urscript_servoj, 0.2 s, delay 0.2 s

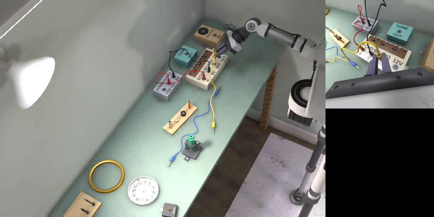R joints 103 77 -84 95 110 -59 -46, 691 -364 124, 66 36 -66, 48 -88 1, 12. Torso joints 614. Base. Camera 288 1021 1669, 28 -52 -81, -93 -35 -10
servoj([1.7947, 1.3448, -1.4667, 1.6567, 1.9139, -1.0358, -0.7990])
rq_move(228)
set_torso([0.614])
set_base([0.000, 0.000, 0.0000])

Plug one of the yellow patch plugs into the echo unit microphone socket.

servoj([1.7824, 1.3290, -1.4763, 1.6436, 1.8999, -1.0268, -0.8069])
rq_move(254)
